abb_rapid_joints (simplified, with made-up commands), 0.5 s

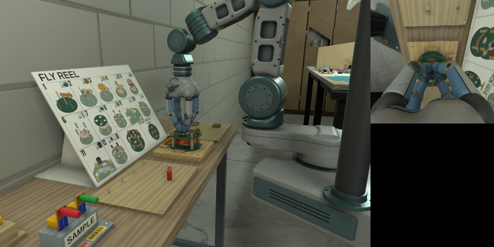R joints -28 5 -11 132 0 58 38, 435 175 91, 0 0 -100, 97 -26 0, 1, tips 0 -9 159, 11 0 159, 0 10 159, -11 0 159. Torso joints 583. Base. Camera -233 713 317, 75 -62 -25, -64 -77 -1
MoveAbsJ [-28.2,5.1,-10.7,132.3,0.4,58.4,37.8], v10, fine, tool0;
g_MoveTo 0.6;
Set_thumb [0.0,-9.5,158.5];
Set_index [10.8,0.0,158.6];
Set_middle [0.0,10.2,158.5];
Set_ring [-10.7,0.0,158.9];
Set_torso [582.8];
Set_base [0.0,0.0,0.0];

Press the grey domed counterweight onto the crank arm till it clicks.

MoveAbsJ [-28.2,5.1,-11.0,132.2,0.4,59.0,37.8], v10, fine, tool0;
g_MoveTo 0.0;
Set_thumb [0.0,-6.7,156.8];
Set_index [6.9,0.0,156.7];
Set_middle [0.0,5.4,156.7];
Set_ring [-6.0,0.0,156.1];
Set_base [0.1,0.0,0.0];
